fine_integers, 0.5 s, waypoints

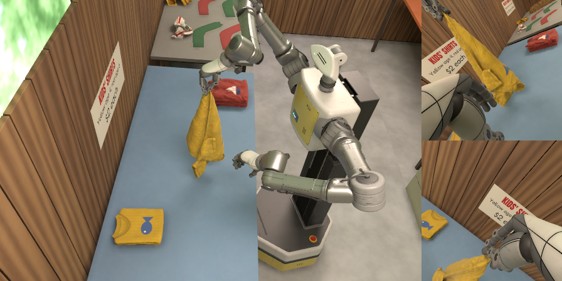R 561 -50 564, 0 0 -100, 97 -26 0, 0, tips 21 62 128, 29 62 137, 5 45 129, -11 52 132. L 449 202 325, 6 -12 -99, -48 87 -13, 45, tips 14 -20 134, 25 -81 136, 7 -81 135, -12 -82 131. Base. Camera 877 1109 1590, -19 -64 -74, -97 23 4
56125,-4965,56364,-24920,-19100,-60,0,2096,6181,12773,2869,6203,13659,525,4524,12946,-1130,5162,13163,44939,20192,32540,-7714,30057,-2040,4526,1351,-1982,13424,2493,-8131,13551,657,-8126,13530,-1170,-8237,13147,0,0,0

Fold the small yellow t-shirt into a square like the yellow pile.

53546,-4381,56064,-27796,-14612,-118,0,2343,8658,10968,1976,3275,12247,530,4452,12895,-1132,5238,13163,45285,21895,31875,-7277,30243,-1814,4321,1345,-2046,13423,2493,-8020,13551,657,-8015,13530,-1168,-8063,13148,3,20,3
